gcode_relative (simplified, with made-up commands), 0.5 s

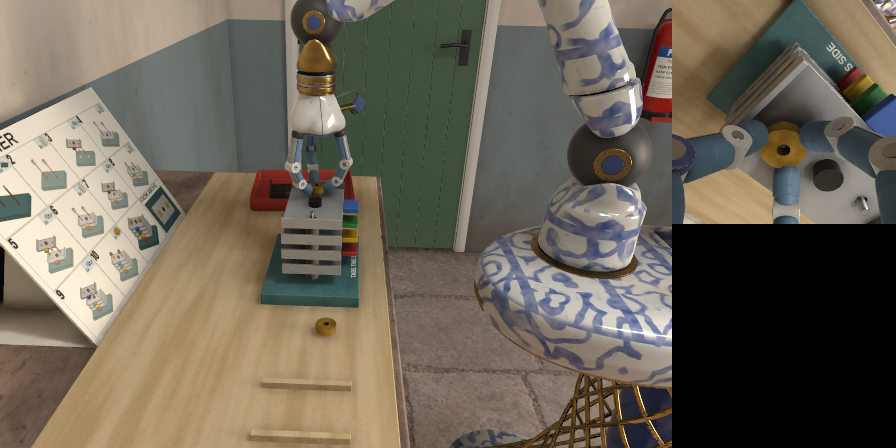R 497 -45 157, 0 0 -100, -26 97 0, 24, tips 0 -20 146, 17 10 146, -17 12 146. Base. Camera 440 758 487, 3 -89 -45, -100 -4 2

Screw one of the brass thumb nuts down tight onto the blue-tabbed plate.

G91 G1 X-0.6 Y0.0 Z-0.1 A0.1 B-0.1 C-64.4 S8.0
M100 (thumb) 0.0 3.8 -2.3
M100 (index) -2.9 -3.2 -2.4
M100 (middle) 3.5 -2.8 -3.3
